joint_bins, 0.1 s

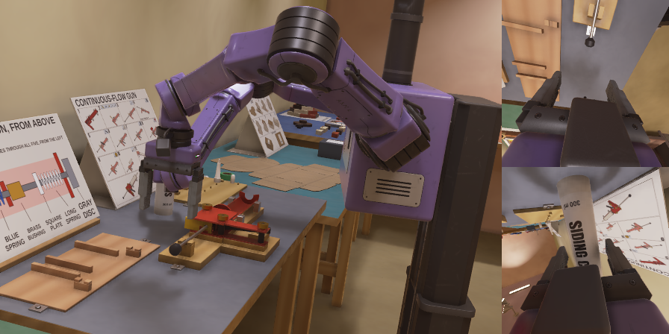R joints 102 4 41 83 -60 -137 19, 559 -223 100, 32 -91 -27, 94 33 0, 73. L joints 134 45 41 114 -44 -78 -28, 461 210 145, -1 -1 -100, -98 19 0, 87. Torso joints 769. Base. Camera 228 1367 492, 7 -98 -21, -99 -10 12

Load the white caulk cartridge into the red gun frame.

128 128 128 128 128 128 128 119 128 128 128 128 128 128 128 237 128 128 128 128
